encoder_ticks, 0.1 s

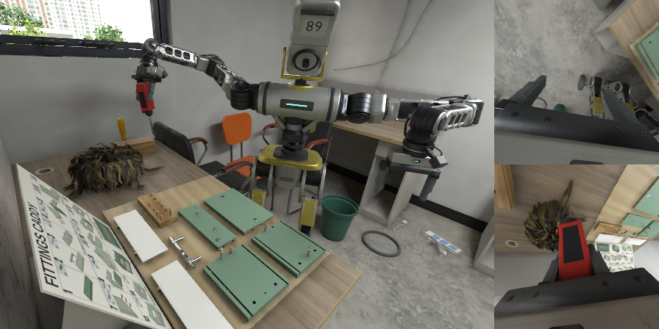R joints 71 142 -64 95 -53 84 143, 132 -609 324, 47 5 -88, 4 100 8, 42. L joints 129 81 -123 126 -82 91 -137, 330 330 190, 0 0 -100, 0 -100 0, 110. Torso joints 355. Base. Camera 1017 34 533, -88 -20 -43, -24 97 6
2857,3667,1322,3127,1450,2999,3669,42,3517,2966,645,3479,1114,3083,494,110,355,0,0,2048

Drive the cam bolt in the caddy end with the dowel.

2856,3626,1354,3185,1464,2999,3685,32,3518,2967,645,3478,1114,3083,493,110,355,0,0,2048
